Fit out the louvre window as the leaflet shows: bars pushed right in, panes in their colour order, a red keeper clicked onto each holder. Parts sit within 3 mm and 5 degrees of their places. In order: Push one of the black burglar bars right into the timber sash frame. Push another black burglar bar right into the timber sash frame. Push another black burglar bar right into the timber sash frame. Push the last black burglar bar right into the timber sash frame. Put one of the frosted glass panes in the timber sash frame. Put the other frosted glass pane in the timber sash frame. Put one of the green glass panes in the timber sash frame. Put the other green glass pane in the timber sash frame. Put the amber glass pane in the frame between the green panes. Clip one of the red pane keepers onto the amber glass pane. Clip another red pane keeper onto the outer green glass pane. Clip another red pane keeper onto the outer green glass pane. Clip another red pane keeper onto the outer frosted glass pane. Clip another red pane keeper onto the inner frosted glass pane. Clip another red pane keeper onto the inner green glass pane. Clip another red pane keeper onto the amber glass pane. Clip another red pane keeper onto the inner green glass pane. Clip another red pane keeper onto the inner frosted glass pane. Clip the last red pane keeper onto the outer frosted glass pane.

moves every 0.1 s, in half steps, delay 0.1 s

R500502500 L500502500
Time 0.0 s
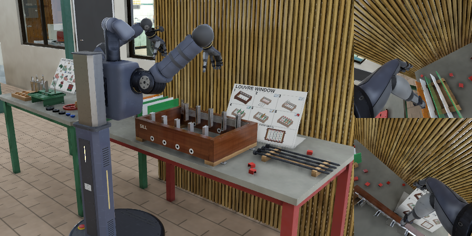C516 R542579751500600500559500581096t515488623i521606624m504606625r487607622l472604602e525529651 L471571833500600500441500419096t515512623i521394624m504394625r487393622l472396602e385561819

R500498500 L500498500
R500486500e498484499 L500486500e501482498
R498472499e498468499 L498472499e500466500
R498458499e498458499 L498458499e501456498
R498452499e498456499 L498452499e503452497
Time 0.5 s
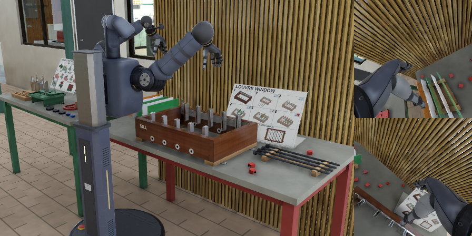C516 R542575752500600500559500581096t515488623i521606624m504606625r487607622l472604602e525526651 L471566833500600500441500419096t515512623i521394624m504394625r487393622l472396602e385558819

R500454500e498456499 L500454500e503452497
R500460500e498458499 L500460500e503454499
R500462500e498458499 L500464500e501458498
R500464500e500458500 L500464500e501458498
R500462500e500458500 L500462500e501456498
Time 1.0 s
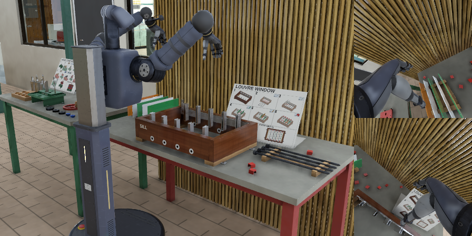C516 R542562751500600500559500581096t515488623i521606624m504606625r487607622l472604602e525515651 L471554833500600500441500419096t515512623i521394624m504394625r487393622l472396602e385546819

R500462500e500458500 L498460499e501456498
R500462500e500458500 L498462499e501456498
R500462500e500458500 L500464500e500458500
R500470500e500458500 L500470500e500460500
R500482500e500468500 L500482500e499472502
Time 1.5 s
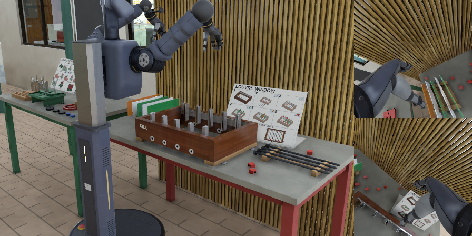C516 R542551752500600500559500581096t515488623i521606624m504606625r487607622l472604602e525503651 L471543833500600500441500419096t515512623i521394624m504394625r487393622l472396602e385535819

hold
L500502500
hold
hold
hold
hold
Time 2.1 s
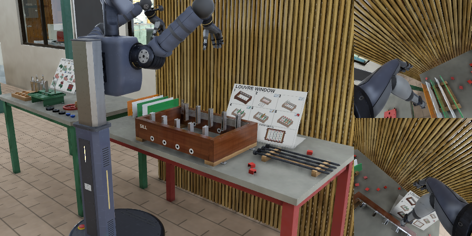C516 R542550752500600500559500581096t515488623i521606624m504606625r487607622l472604602e525500651 L471541833500600500441500419096t515512623i521394624m504394625r487393622l472396602e385532819

R498502499i501500500r500494501l500499500
Ri502500500m501500500r500467498l502482507
Rm502500500r502439474l505451500
Rm502500500r502446453l507438474
Ri501500500r504471452l505457454
Rr502493474l503486462
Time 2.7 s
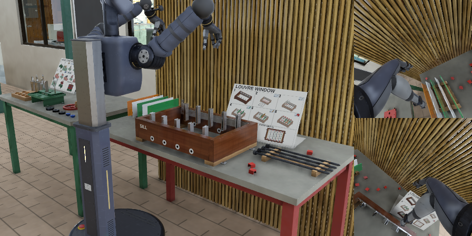C516 R542550751500600500559500581096t515488623i523606624m506606625r489546596l475553601e525500651 L471541833500600500441500419096t515512623i521394624m504394625r487393622l472396602e385532819

Rr500499492l501500481
Rr500500494l501501493
R508510497500502500500t500507501i500490501m500492500 L492506498
R528528491500506500500t500512501i500485501m500488500r500500497 L471514496500502500500
R548546482500510500500t500512501i500487500m500488500 L447524495500506500500
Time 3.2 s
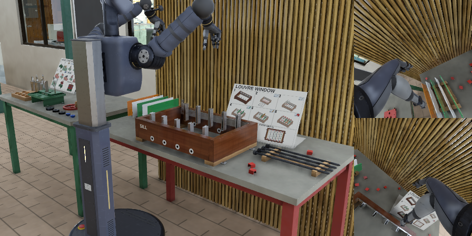C516 R543550751500600500559500580096t515489623i524603625m506604625r490540567l479539560e525500651 L470541833500600500441500419096t515512623i521394624m504394625r487393622l472396602e384532819

R564560476500514500500t500513500i500489500m500488500 L424534494500508500500
R572568474500516500500t500513500i500488500m500488500 L409540491500508500500
R573572474500516500500t500513500i500488500m500488500 L403544491500508500500
R574572473501516498500t500512500i500488500m500488500 L403544491500508500500
R576572473501516498500t500511500i500488500m500488500 L402544488497510501500
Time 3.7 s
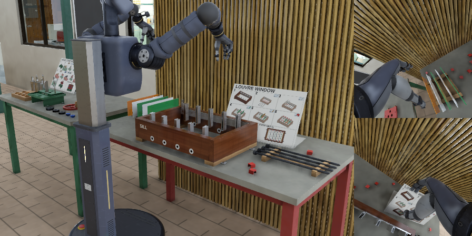C516 R560566745499600500569501572056t515511624i524580625m506584625r490540566l479539560e531507648 L450550831501600501436501423096t515512623i521394624m504394625r487393622l472396602e363541820

R576570473500516500500t500509500i500488500m500488500 L402544488497510501500e390528467
R576572473500516500500t500509500i500495500m500488500 L401546490499508502500e390522456
R564572476499514497500t500510500i500494500m500495500 L403546491499508502500
R545570483499510497500t500503500m500495500 L403544491500510500500
R524556491t500504500i500497500 L401544490498510499500
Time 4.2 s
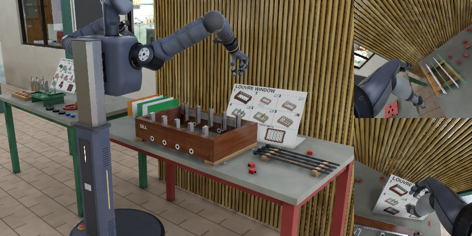C516 R580585738499600500579501562026t515526625i524566626m506566626r490540566l479539560e536516649 L424562828500600501430501429096t515512623i521394624m504394625r487393622l472396602e333549810

R509530495t500503499i500498499m500497499 L401544490497508501500
Rt501509498i499496499m500495498r500501498l500500498 L401544490499508502500
Rt500501500i500499500m500499500r500500499l500499500 L401544490500510500500
Rt500504499i500498500m500498500r500500499l500500499 L401544490500510500500e428502388
Rt499497501i501502501m500502501r500500501l500500501 L401546490500508500500e444506388
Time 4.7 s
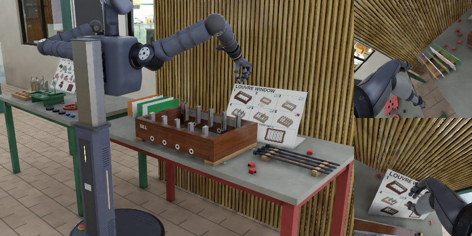C516 R583592737500600500580500560013t516533623i523561625m506561624r490540565l479539559e538518651 L397574825500600500424500436096t515512623i521394624m504394625r487393622l472396602e307552784

L414550491500508500500
Ri500502500 L439556494
L464550497
L485528500499502502500
hold
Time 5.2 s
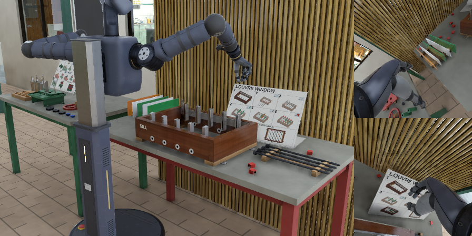C516 R583592737500600500580500560017t515530624i524563625m506563625r490540566l479539559e538518650 L378586823500600500420501440096t515512623i521394624m504394625r487393622l472396602e297552760

L502502501
hold
R500502500
hold
L500504500
hold
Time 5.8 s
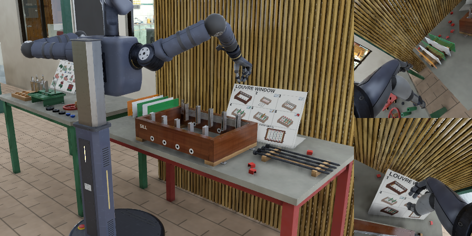C516 R583592737500600500580500560018t515530624i524563625m506563625r490540566l479539559e538518651 L377587823500600500420500440096t515512623i521394624m504394625r487393622l472396602e296552760

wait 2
B500500501
B499500506
B498500513
B497500521
R497500501 B496500529
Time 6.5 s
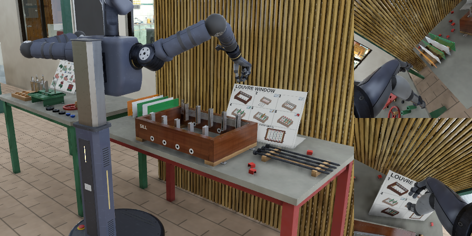C516 R582593740500600500579500562018t515530624i524563625m506563625r490540566l479539559e539518652 L375588822500600500421500439096t515512623i521394624m504394625r487393622l472396602e295552757

B495500536
R498502504 L498502499 B494500542
L498502499 B493500548
L498502499 B492500554
B491500559
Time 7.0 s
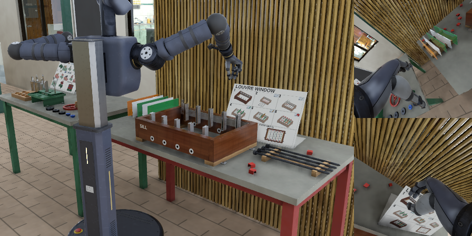C516 R572592761500600500569500572018t515530624i524563625m506563625r490540566l479539559e541518669 L355588813500600500430500429096t515512623i521394624m504394625r487393622l472396602e286552738

R498502499 B491499565
L498502499 B490499570
B489499573
B489499575
R498500499 L499502497 B489499579
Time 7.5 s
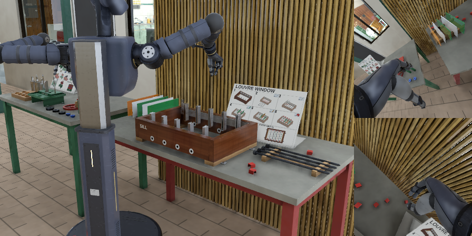C516 R547592794500600500549500587018t515530624i524563625m506563625r490540566l479539559e541518697 L325588791500600500450500413096t515512623i521394624m504394625r487393622l472396602e276552701

L499502497500498500500 B488499582
B488499583
B488499584
B488499584
B488499584
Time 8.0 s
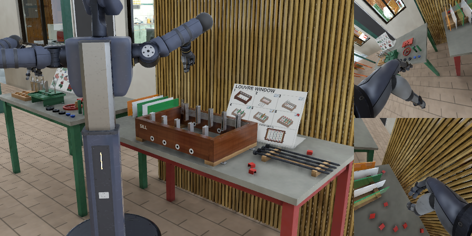C516 R507592825500600500521500598018t515530624i524563625m506563625r490540566l479539559e530518730 L296588754500600500479500402096t515512623i521394624m504394625r487393622l472396602e277552653

B488499582
B488499581
B488499578
B489499576
L502502501 B490499572
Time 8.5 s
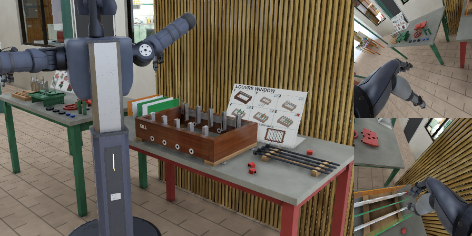C516 R459592842500600500490500599018t515530624i524563625m506563625r490540566l479539559e510518759 L280588710500600500510500401096t515512623i521394624m504394625r487393622l472396602e293552608

R502504501 B490499568
B491499562
B492499557
B493499552
L499502502 B493499546
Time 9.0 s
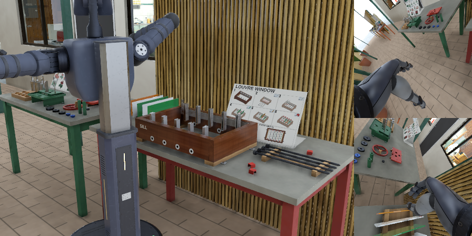C516 R418592845500600500465500594018t515530624i524563625m506563625r490540566l479539559e488518777 L277588672500600500535500406096t515512623i521394624m504394625r487393622l472396602e315552577

R502502501 B494499539
B495500532
L501502503500502500500 B497500526
R502504501 B498500519
B498500512
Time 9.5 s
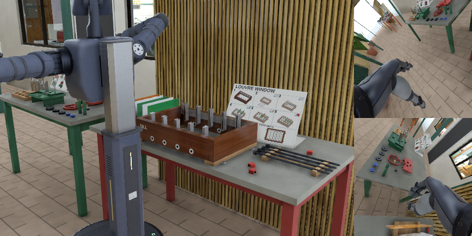C516 R395592841500600500453500588018t515530624i524563625m506563625r490540566l479539559e474518784 L280588651500600500547500412096t515512623i521394624m504394625r487393622l472396602e330552562

R502502501 L499502502
B496500496
B489500489
B481500481
B474500474
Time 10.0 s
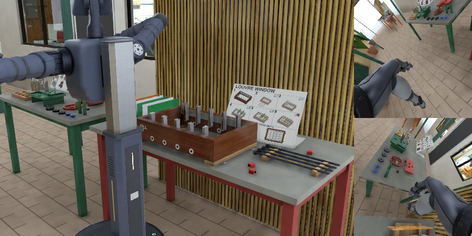C516 R395593840501600500452500588018t515530624i524563625m506563625r490540566l479539559e475518783 L281588649500600500547500412096t515512623i521394624m504394625r487393622l472396602e333552559

R506498496 L505500498 B467501466
R505500498 B460501459
B454502454
B448502450
B443503445
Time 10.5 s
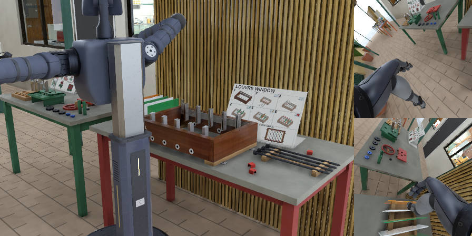C516 R431593827500600500463500593018t515530624i524563625m506563625r490540566l479539559e503518760 L293588652500600500536500407096t515512623i521394624m504394625r487393622l472396602e333552557

R503500495 B439503441
R502500496500502500500 B435504438
R501500498 B432504436
L500502500 B430505434
B429505432
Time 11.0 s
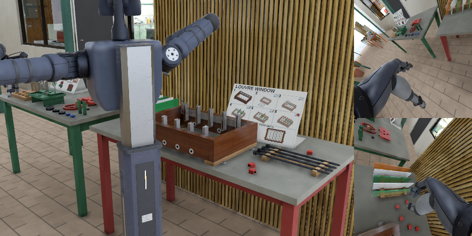C516 R488593794500600500485501599018t515530624i524563625m506563625r490540566l479539559e543518713 L315588653500600500515500401096t515512623i521394624m504394625r487393622l472396602e332552552

B428505432
B428505434
B429505435
B430505436
B433504439
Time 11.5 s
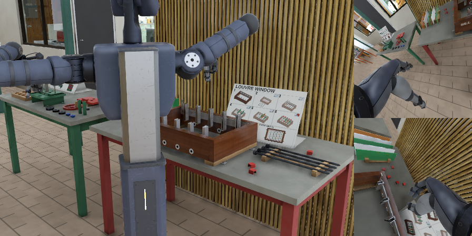C516 R544592740500600500511500599018t515530624i524563625m506563625r490540566l479539559e576518648 L340587649500600500489500401096t515512623i521394624m504394625r487393622l472396602e330552547

B437504443
L497504501 B441504446
R497504503500500500500 B445503449
B450503456
L497504501 B456502460
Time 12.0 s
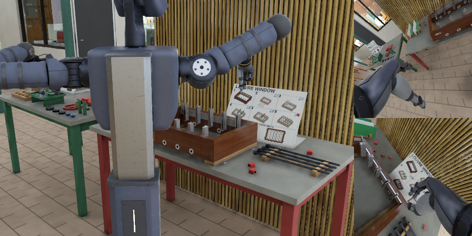C516 R578592684500600500533500595018t515530624i524563625m506563625r490540566l479539559e590518587 L360587639500600500467500406096t515512623i521394624m504394625r487393622l472396602e328552542

B463502466
B470502473
R499504506 L498504504 B477501480
R499504506 B484501488
R497502505 B492501493
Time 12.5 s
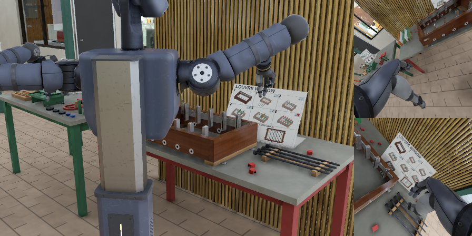C516 R592592649500600500544500590018t515530624i524563625m506563625r490540566l479539559e591518552 L369587632500600500456500410096t515512623i521394624m504394625r487393622l472396602e326552539

R497504505
hold
hold
hold
R500500496
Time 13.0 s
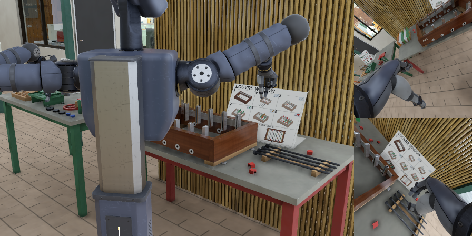C516 R592593647500600500545500589018t515530624i524563625m506563625r490540566l479539559e591518549 L370588631500600500455500411096t515512623i521394624m504394625r487393622l472396602e326552538

hold
hold
hold
L500502500
hold
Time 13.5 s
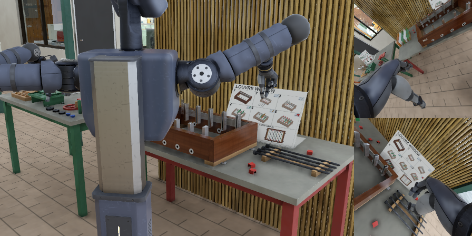C516 R592592647500600500545500589018t515530624i524563625m506563625r490540566l479539559e591518549 L370588631500600500455500411096t515512623i521394624m504394625r487393622l472396602e326552539

R503520512 B500500500
R507550538
R508578554500502500500
R508592559
R508598550
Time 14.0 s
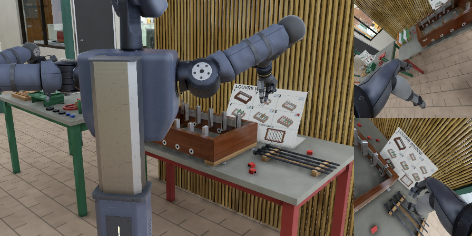C516 R594601653500600500546500589018t515530624i524563625m506563625r490540566l479539559e590520559 L370587631500600500455500411096t515512623i521394624m504394625r487393622l472396602e326552538

R507600538
R505604528
R503606521
R504590515
R503558508e492528527
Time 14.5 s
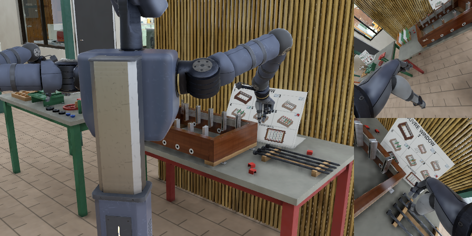C516 R595628663500600499546501589018t515530624i524563625m506563625r490540566l479539559e586532578 L370587631500600500455500411096t515512623i521394624m504394625r487393622l472396602e326552539

R501536503e486506525
R497528501501502498500e476492533
R499528502501502498500e462484544
R501526503503500499500e448478555
R501520498500500500500e444476554
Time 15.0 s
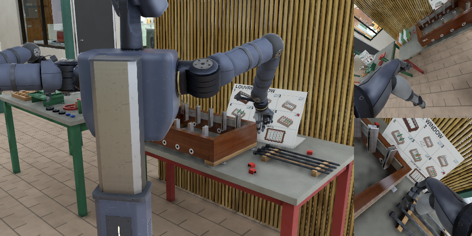C516 R595640664500600500546500589018t515530624i524563625m506563625r490540566l479539559e581535588 L370588631500600500455500411096t515512623i521394624m504394625r487393622l472396602e326552539

R500510496e463482532
hold
hold
hold
hold
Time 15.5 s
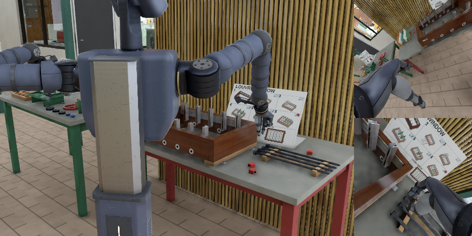C516 R595642664500600500546500589018t515530624i524563625m506563625r490540566l479539559e573532595 L370588631500600500455500411096t515512623i521394624m504394625r487393622l472396602e326552539

hold
B502500493
B506500479
R503504499 L504502502 B510500460
B514499444
